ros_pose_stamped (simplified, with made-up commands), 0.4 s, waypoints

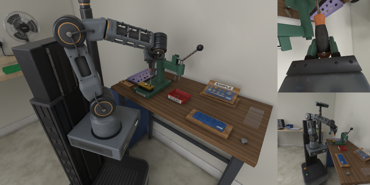R 214 292 1069, -33 71 -63, -91 -43 0, 32. Base. Camera 400 -472 1345, -27 80 -53, 95 32 -1
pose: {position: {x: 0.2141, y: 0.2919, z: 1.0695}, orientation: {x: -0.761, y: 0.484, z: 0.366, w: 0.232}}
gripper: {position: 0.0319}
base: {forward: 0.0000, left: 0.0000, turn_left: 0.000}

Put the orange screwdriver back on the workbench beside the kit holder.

pose: {position: {x: 0.2157, y: 0.2924, z: 1.0684}, orientation: {x: -0.663, y: 0.421, z: 0.519, w: 0.336}}
gripper: {position: 0.0001}
